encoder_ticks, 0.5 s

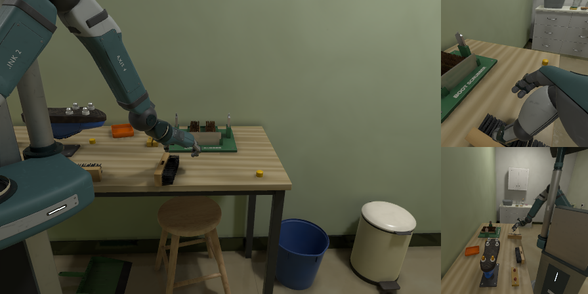R joints -91 33 123 -22 59, 11 561 82, -52 35 -77, 67 73 -12, 72, tips 15 3 124, 21 90 125, 4 90 125. Torso joints 588. Base. Camera 744 -76 522, -60 69 -40, 75 66 2
1010,2422,3446,1797,2722,72,15,3,124,21,90,125,4,90,125,588,0,0,2048

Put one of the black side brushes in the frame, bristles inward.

986,2383,3524,1788,2725,72,15,3,124,21,90,125,4,91,125,588,0,0,2048
